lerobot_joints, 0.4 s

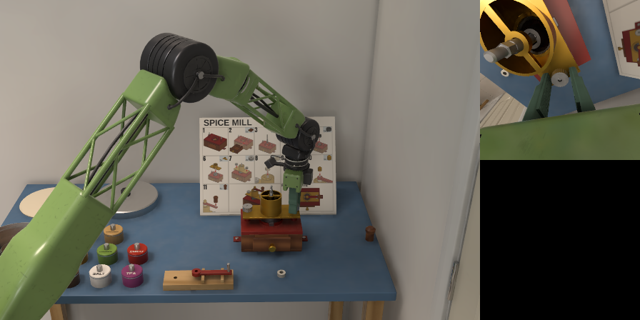R joints 8 44 87 0 49 60, 943 -130 102, 0 0 -100, 93 36 0, 33. Torso joints 565. Base. Camera -285 -900 1002, 70 55 -46, 61 -79 -1
{"j1.pos": 8.4, "j2.pos": 44.1, "j3.pos": 86.5, "j4.pos": 0.0, "j5.pos": 49.4, "j6.pos": 60.3, "grip.pos": 32, "t1.pos": 565.0, "forward.pos": 0.0, "left.pos": 0.0, "turn_left.pos": 0.0}

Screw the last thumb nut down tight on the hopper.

{"j1.pos": 8.4, "j2.pos": 44.1, "j3.pos": 86.6, "j4.pos": 0.0, "j5.pos": 49.3, "j6.pos": 21.6, "grip.pos": 32, "t1.pos": 565.0, "forward.pos": -0.1, "left.pos": 0.0, "turn_left.pos": 0.0}
